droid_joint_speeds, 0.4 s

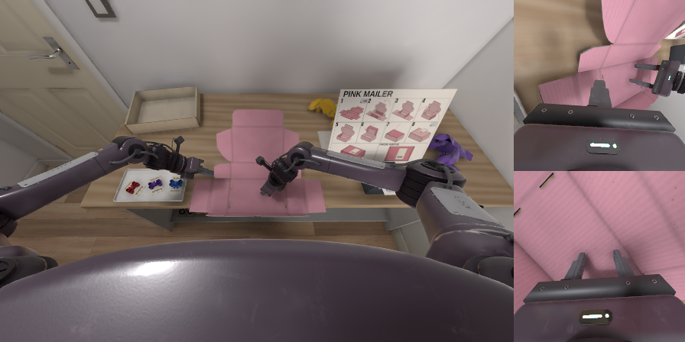R joints 53 32 -86 93 -55 -29 78, 437 -41 861, 15 23 -96, 83 -55 0, 52. L joints 44 63 -70 98 -45 8 105, 466 188 932, 17 -60 -78, -20 -80 57, 0. Torso joints 858. Base. Head 0 60. Camera 118 2 1553, 50 0 -87, 0 -100 0

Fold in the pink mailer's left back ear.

[0.00, 0.00, 0.00, 0.01, 0.00, 0.00, 0.00, 0.52, 0.36, -0.75, -0.17, -1.34, -0.39, 0.39, -0.49, 1.00, 0.000, 0.000, 0.000, 0.000, 0.00, 0.00]
